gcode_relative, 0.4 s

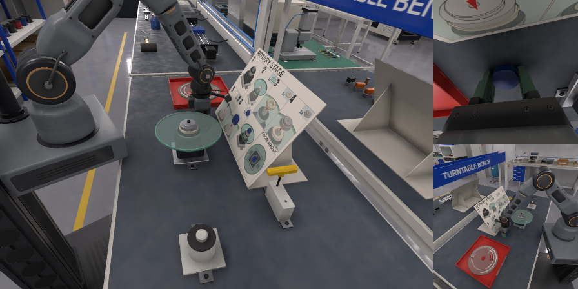R 487 -41 16, 0 0 -100, -40 -92 0, 45. Base. Camera 51 -678 511, 50 60 -63, 80 -60 6

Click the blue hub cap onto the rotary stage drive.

G91 G1 X0.3 Y0.1 Z37.0 A0.0 B0.0 C0.0 S35.2
